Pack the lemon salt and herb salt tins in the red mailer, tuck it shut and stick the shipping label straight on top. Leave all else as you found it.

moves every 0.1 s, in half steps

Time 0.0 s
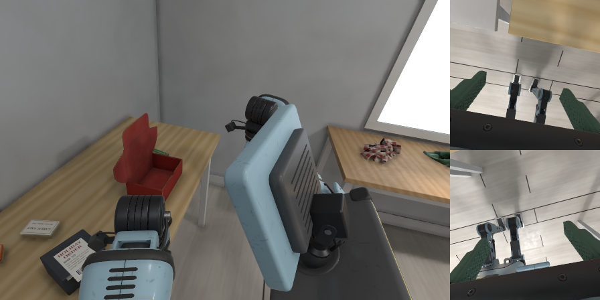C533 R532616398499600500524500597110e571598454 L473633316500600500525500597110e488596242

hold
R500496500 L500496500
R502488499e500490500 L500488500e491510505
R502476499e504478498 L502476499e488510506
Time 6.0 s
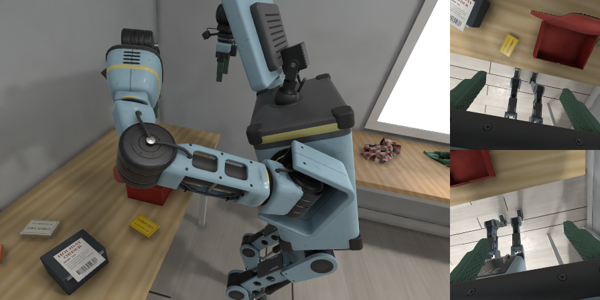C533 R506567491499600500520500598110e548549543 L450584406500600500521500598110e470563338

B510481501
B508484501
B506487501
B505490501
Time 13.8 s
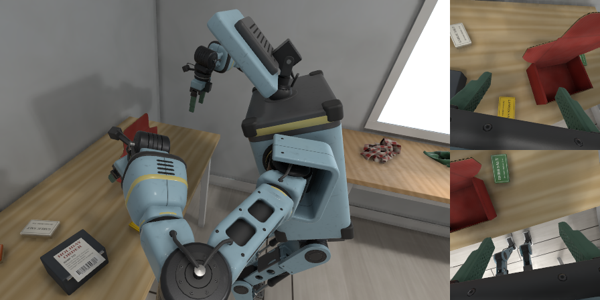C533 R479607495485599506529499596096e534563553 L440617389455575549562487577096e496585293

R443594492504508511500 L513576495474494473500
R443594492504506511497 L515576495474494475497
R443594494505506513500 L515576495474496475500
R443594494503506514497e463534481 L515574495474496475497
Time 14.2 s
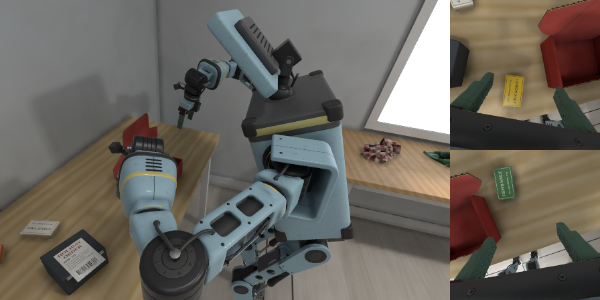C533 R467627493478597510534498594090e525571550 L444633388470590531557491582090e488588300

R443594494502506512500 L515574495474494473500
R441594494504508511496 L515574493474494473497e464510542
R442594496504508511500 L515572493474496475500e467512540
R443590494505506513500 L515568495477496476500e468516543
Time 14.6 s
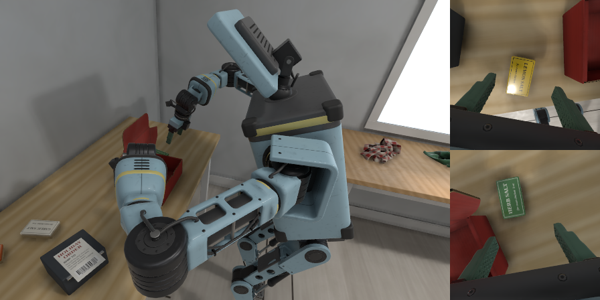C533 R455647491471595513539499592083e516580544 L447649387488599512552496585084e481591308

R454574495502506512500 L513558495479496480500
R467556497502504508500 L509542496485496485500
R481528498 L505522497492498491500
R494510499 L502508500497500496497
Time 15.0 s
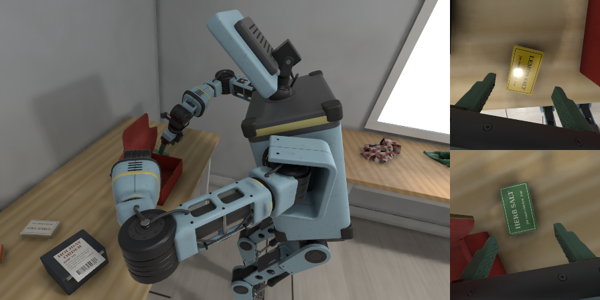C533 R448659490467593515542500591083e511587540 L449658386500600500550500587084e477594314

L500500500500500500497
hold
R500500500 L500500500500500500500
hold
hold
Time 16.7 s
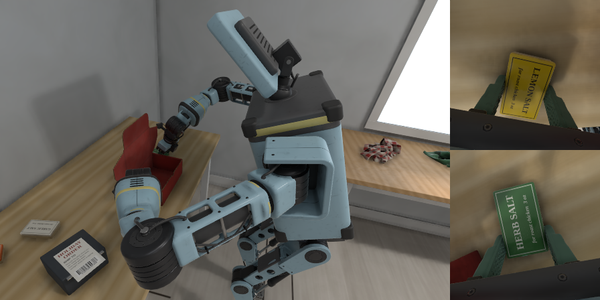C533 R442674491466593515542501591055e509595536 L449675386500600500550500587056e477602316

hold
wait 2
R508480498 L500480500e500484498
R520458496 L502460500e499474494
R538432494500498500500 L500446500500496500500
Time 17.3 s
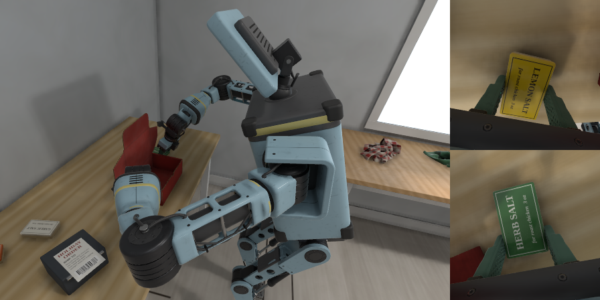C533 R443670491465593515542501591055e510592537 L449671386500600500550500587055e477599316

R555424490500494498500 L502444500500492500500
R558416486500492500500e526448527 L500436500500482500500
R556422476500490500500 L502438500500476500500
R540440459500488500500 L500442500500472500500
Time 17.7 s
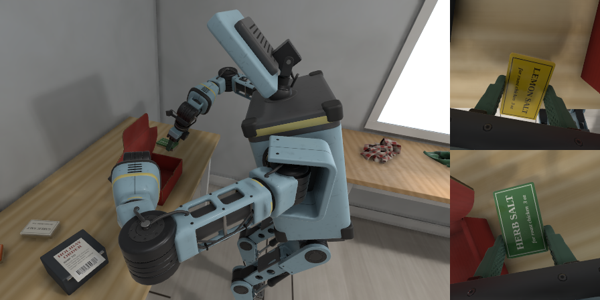C533 R456653488465593513537501593055e515583543 L449658386500600500539500592055e477594314

R521460443500486498500 L500448500500472500500
R500480422502484498500 L500460500500476498500
R486490407500486500500 L500472498500482498500
R478498396500488502500 L500486498500490500500
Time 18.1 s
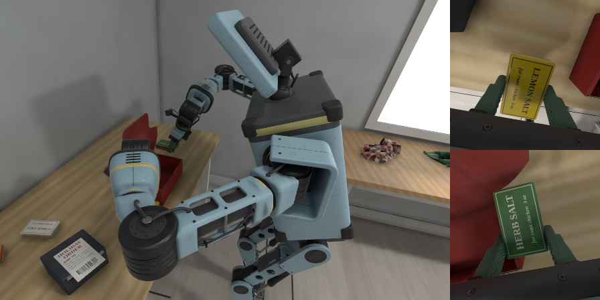C533 R457648472464593510527500596055e508580536 L449649385500600500522500597055e477591314

R474502395500490502500 L500494500
R478504413500492500500e454500428
R485502438
R491500469498498502500
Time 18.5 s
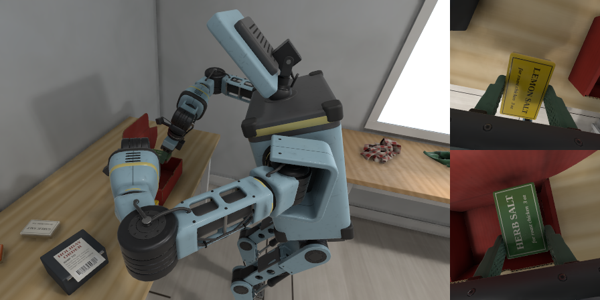C533 R453648454464593508522500598055e498581520 L449648385500600500521500598055e477590314

R498500490
hold
hold
R498518500
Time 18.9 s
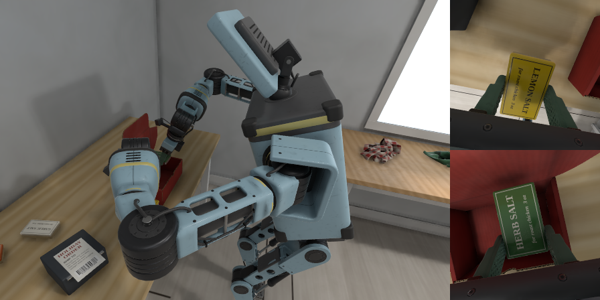C533 R453648453463593508521500598055e498581520 L449648386500600500521500598055e477590314

R496540499
R496562499
R494572501
R496572501
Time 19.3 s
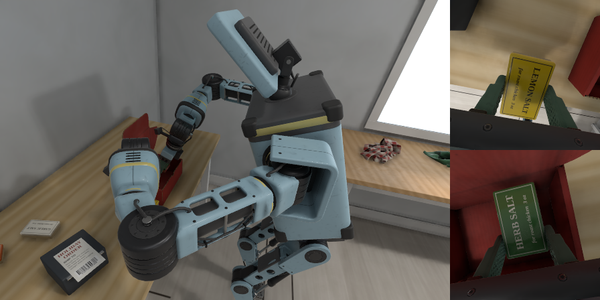C533 R451660452463593508521500598055e497588518 L449648385500600500521500598055e477590314

R496564501
R498552498
R500542500500498500513
R500522500
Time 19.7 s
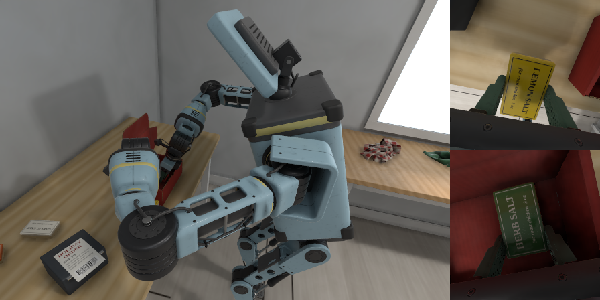C533 R451672452463593507521501598058e496595516 L449648385500600500521500598055e477590314

hold
hold
hold
hold
R500476500
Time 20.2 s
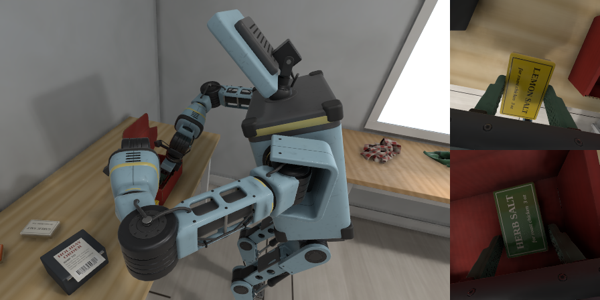C533 R451673452463593507521501598068e496596516 L449648385500600500521500598055e477590314

R500446500 L499500504
R500416500 L497498525
R500402502500502500497 L497498552e475496544
R503410514497508496500 L495498581e463496569
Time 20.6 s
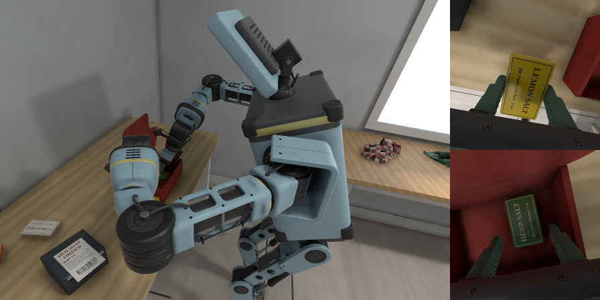C533 R451657452463593507521501598065e497586518 L449648391500600500521500598055e474590318

R506430529495512495496 L492500600e459500588
R509454551490520492500 L492500608e461502598
R512470569486528491495 L490496608e468500601
R516480576483532489500 L490498608e476502601
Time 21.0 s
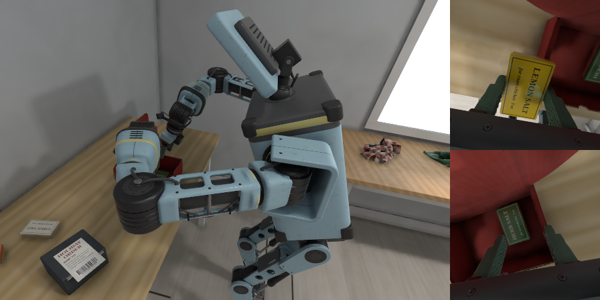C533 R453646463469595506535506594056e502581528 L446648413500600499521501598055e466590339

R518482576483532489496 L492498606e484500599
R516484574483532489500 L492498590
R516486574483532489495 L495500564
R516484576483532489500e554496552 L497500533
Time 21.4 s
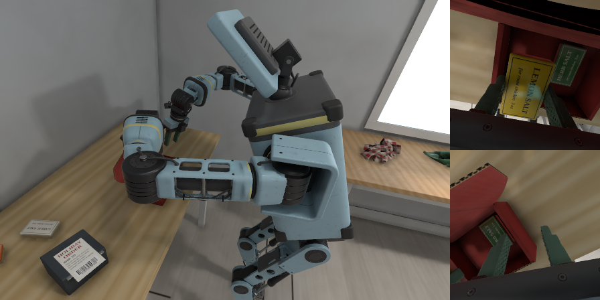C533 R456642479477597500557513581047e513581541 L445648432500600499521501598055e463591357

R516484574484530491500
R513486561488526492500 L500498500
R511492543491520494500
R505494523495510497500
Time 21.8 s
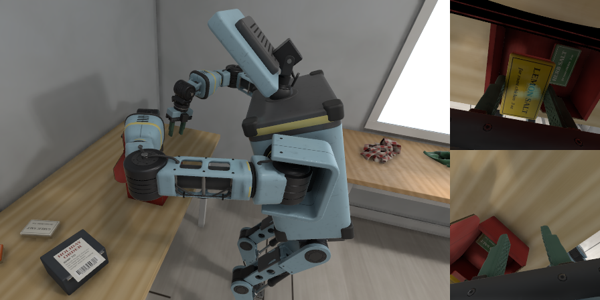C533 R459639491482598495571516569047e523581550 L445648434500600500521500598055e463590359

R502498508498502498497
hold
hold
hold
hold
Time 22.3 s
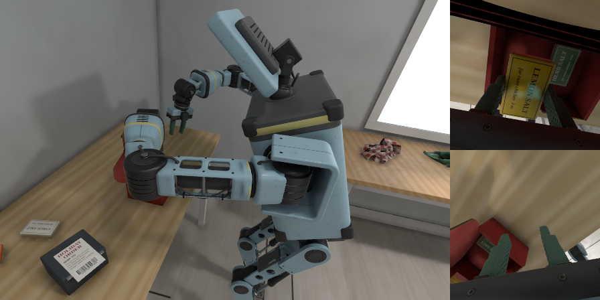C533 R459639493483598493573517566044e524581550 L445648434500600500521500598055e463590359

L500520500
L498542500
L498566498
L498576498
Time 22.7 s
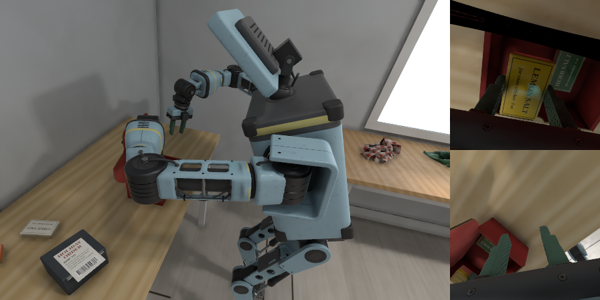C533 R459639493483598493573517566044e524581550 L444656433500600500521500598055e464595359

L500578500
L500570502e504528507
L500558500
L500544498500500500513
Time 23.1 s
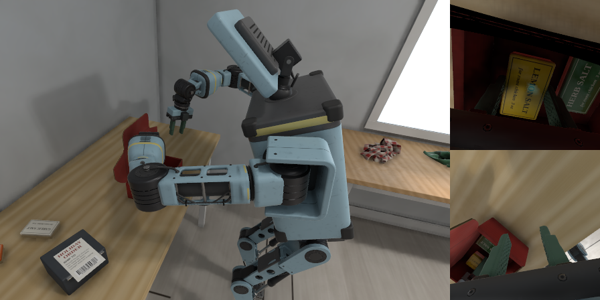C533 R459639493483598493573517567044e524581550 L445672434500600500521500598055e465602361

L500524498
hold
hold
hold
hold
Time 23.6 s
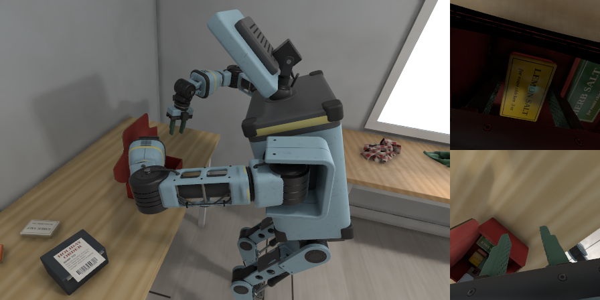C533 R459639493483598493573517566044e524581550 L445675433500600500521500598068e465604361

R488484501495512497500 L500476500
R478470503490522492496 L500448500
R474462503486526491500 L500422500
R474464503486526493500 L500408500
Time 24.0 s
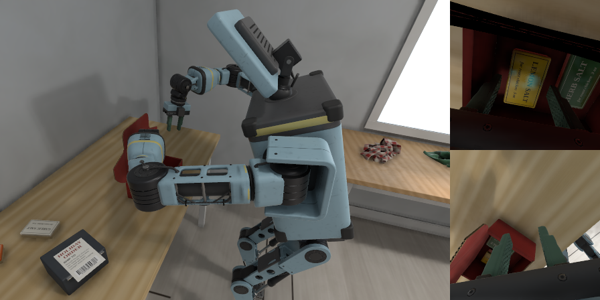C533 R455634494487599489581517555040e522580549 L444665433500600500521500598068e464599359

R474464503486526493500 L501412496502502500500e493452487
R474464503486528491495e487484488 L500428490504508501495
R470460502486530491500 L497442478507516505500
R467456501484532491500 L495452468510522508495
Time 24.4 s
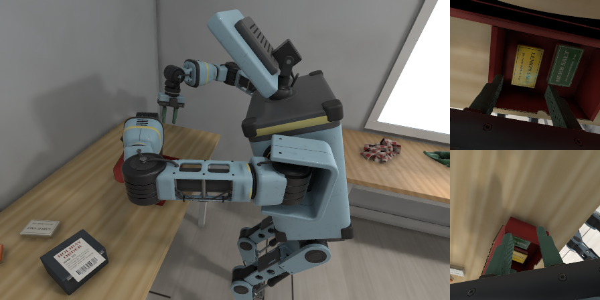C533 R449625494490598481592516535035e519577546 L444649431498600503527497596063e463591354

R469460500483532489500 L494462460512528510500
R469464500483532489496 L495468458514530509496
R471470500484530491500 L495474458516530509500
R477478497486528493500 L495476458514530509496
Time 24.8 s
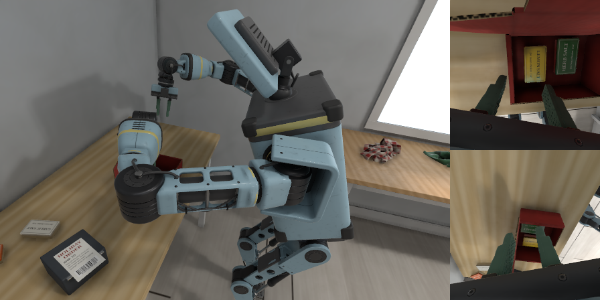C533 R443618494492596472598512514031e516576543 L443642423493599513545491589054e466589339

R481488496488526492500 L495476458514530509500
R485496495489522494500 L495474458514530509496
R490508492491518494500 L496474460514530509500
R494516489491518494500 L496474460514530509495
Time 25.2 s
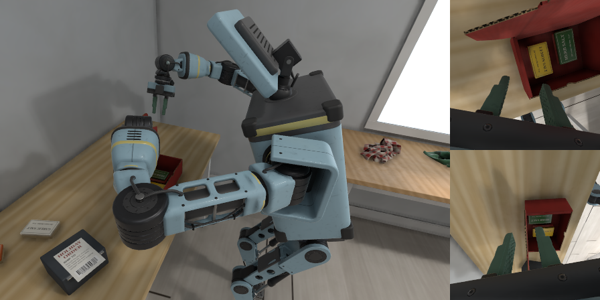C533 R439616493492593464600506493031e514576542 L442636413491596527567486573046e470589325

R495528485491522494500 L497474458514530509500
R494534483489522494500 L497472456516532509496e534496440
R498524488493514495500 L493474458517532511500
L490474463517532511497
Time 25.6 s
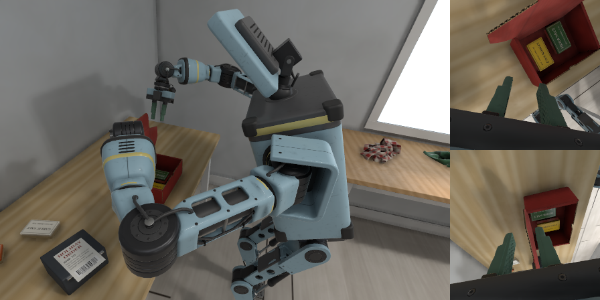C533 R438622490491591459598500479031e514580542 L441630404492591541583484554037e478589312

L489480468514532509500
L484480473515532511497
L481486477515532511500
R500500500 L478488484514530509500
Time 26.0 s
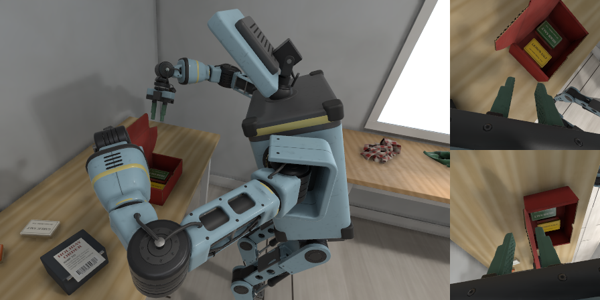C533 R438622490491591459598500479031e514580542 L438626398496585552594486530031e482591306

L474492491514528509500
L471496496514528509500
L468500503512526508500
L463502508512526508500
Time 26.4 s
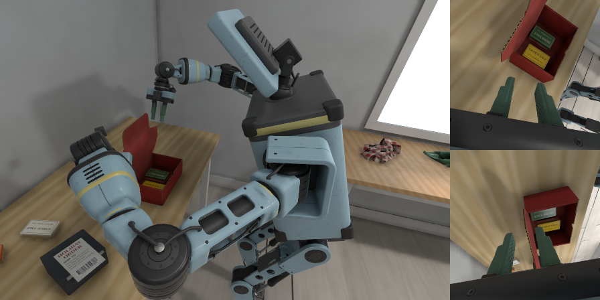C533 R438622490491591459598500479031e514580542 L432625397503579561599490509031e482594307

L457504511514528509500
L456506513514528509500e475510536
L454504514514528509500
L456504513512528510500
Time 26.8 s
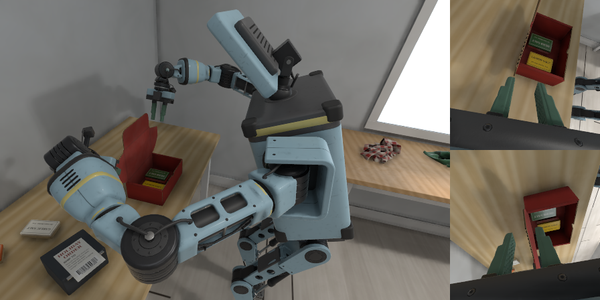C533 R438622490491591459598500479031e514580542 L423626400512573567599496487031e476597315

L473502510508518507500
L491502504503506504500
hold
L502500498
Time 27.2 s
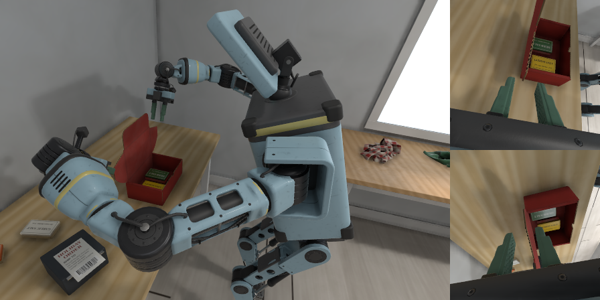C533 R438622490491591459598500479031e514580542 L419626401515571569598500478031e474598320

R500502498 L500502500
R498514490 L502514512
R496528480 L505528525
R495542477e492512491 L507538535
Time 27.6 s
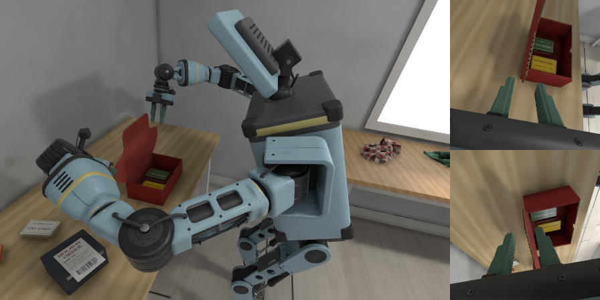C533 R438624488491591459598500479031e513581541 L420628403515571569598500479031e474599321

R495548477e492514491 L508542539
R495542478 L507536535
R497534484 L505528525
R496514493 L503512514
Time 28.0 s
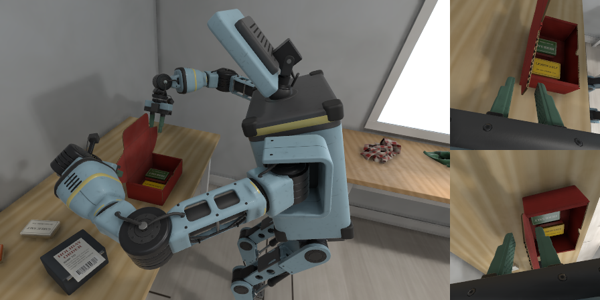C533 R437634483491591459598500479031e511584539 L421636411515571569598500479031e473603324

hold
L500500500
R502500500500500500469 L500500500500500500469
L500500500
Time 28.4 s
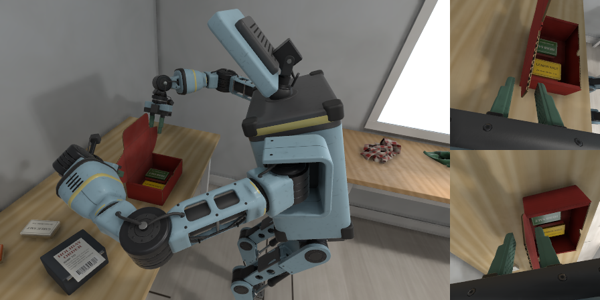C533 R437634483491591459598500479022e511585539 L421637411515571569598500479029e473603325

hold
hold
hold
hold
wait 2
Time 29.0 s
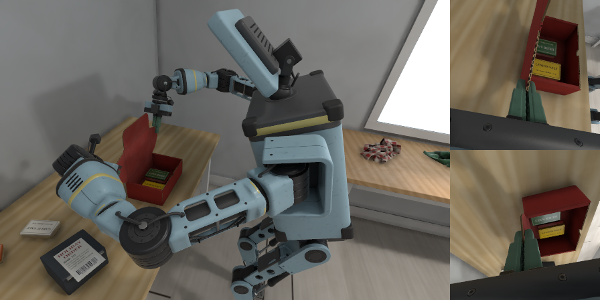C533 R437634483491591459598500479002e511585539 L422637411515571569598500479002e473603325

R506500499500516500500 L506500499500484500500
R511500496500532500500 L512500499500468500500
R515500495500538500500 L518498498500462502500
R515500493500538500500 L518498498500464500500
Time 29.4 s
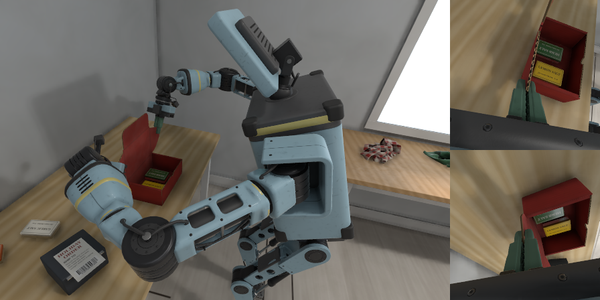C533 R439634482483591461592500462002e515584543 L424637411502571570600500497002e476603317

R513500493500538500500 L516500501500464500500e520486461
R513500493500538500500 L517500503502462500500
R512500491500538500500e512482510 L519498504500462500500
R512500491500538500500 L517498505500464500500
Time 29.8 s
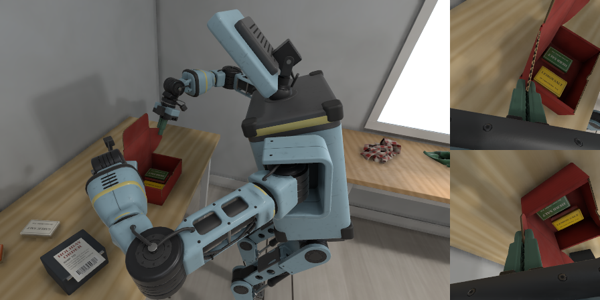C533 R442634481473590467578501438002e518581546 L427637411482571568597501525002e481600310

R512500489500538500500 L517502505500464500500
R512500487500538502500 L518502506500464500500
R512500487500538502500 L518502506500464500500
R511500485501538504500 L516502509502462502500
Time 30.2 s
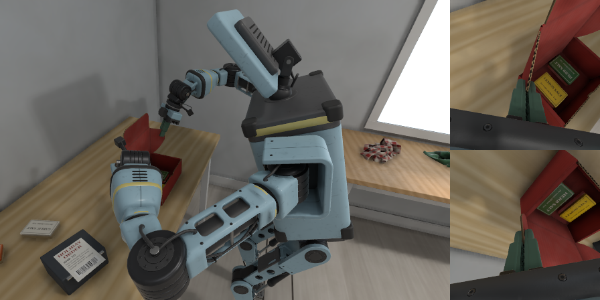C533 R445634478464590476558501418002e519579546 L431637413463570561586502551002e482600308

R509502486501538504500 L516504509502462502500
R509502486501538504500 L517504511502464502500
R509502486501538506500 L515504511503464504500
R509502484502536508500 L515504511503464504500
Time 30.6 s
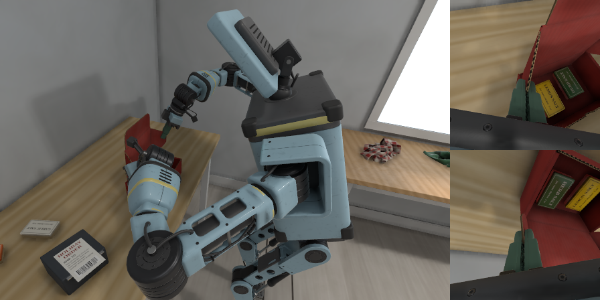C533 R447635475456589487532502405002e516578544 L434638415445567549569503573002e480605312

R509502484500536508500e479492480 L515504511503464504500e482522539
R507504484500536508500 L513506512505464505500e481522545
R506504482500536510500 L513506512505464505500
R506504482500538510500 L513508514506464507500
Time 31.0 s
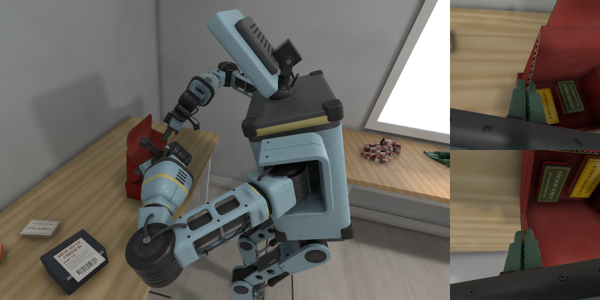C533 R449636471449586499506502400002e512577539 L437638417430563535546503589002e476611322

R507504484499536513500 L513508514506464507500
R507506484499534515500 L513508512508466509500
R509510486500530520500 L514514509509470514500
R512516487501526526500 L516518507508476521500
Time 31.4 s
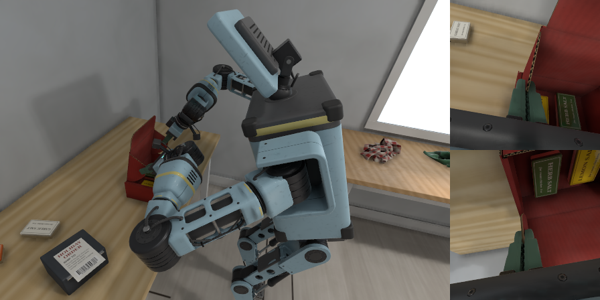C533 R451637468441580511481500402002e506580533 L440640420418554519523500597002e474619334

R516520490505518532500e481522475 L519522502510484527500e509534525
R519522492507508535500e483524477 L518524498509490531500e513530512
R517524494510504537500e483532477 L518528496507496533500e517532503
R516526497510502537500e482540475 L515528495507498533500e519532502
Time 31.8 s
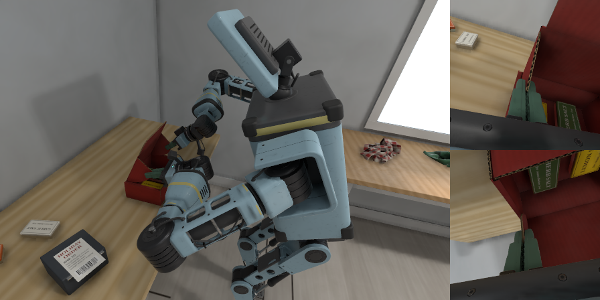C533 R454642466424563518473496404002e503586529 L444645421406531516515497599002e477626337

R514524497509502533500e481528469 L513528495507498531500e517528503
R511522496509502531500e468484443 L510526498506498527500
R506514499507502525500e461444431 L508520498505498522500
R502506500e476458452
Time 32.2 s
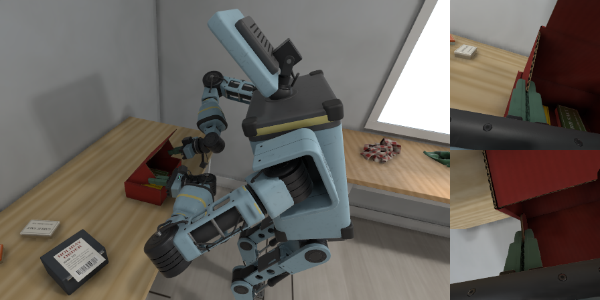C533 R457647465413544521474495404002e497583519 L446649420402509516516495599002e480632338

R500500502 L502504500498500500500
hold
L500502500
R500500500502502502520
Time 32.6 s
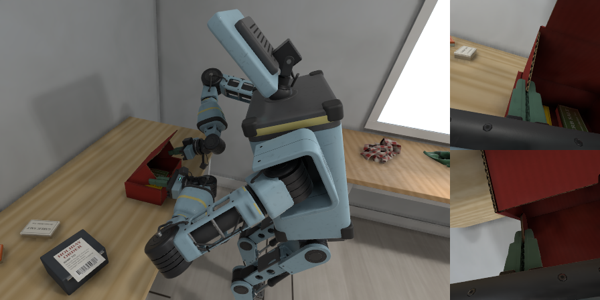C533 R457647465412543521474495404002e497581517 L446650420402509517516495599002e480632338

hold
R500500500500500502500
hold
R508496500
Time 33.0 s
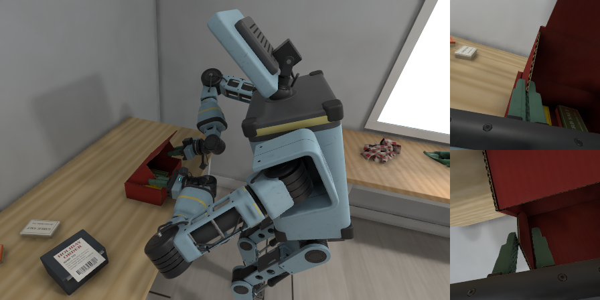C533 R457647465412542522474495404022e496582517 L446650420402509516516496599002e480632338

R525486495503496495500
R536476496504490491504
R536474507506484489500
R529476520507480486507e529444543
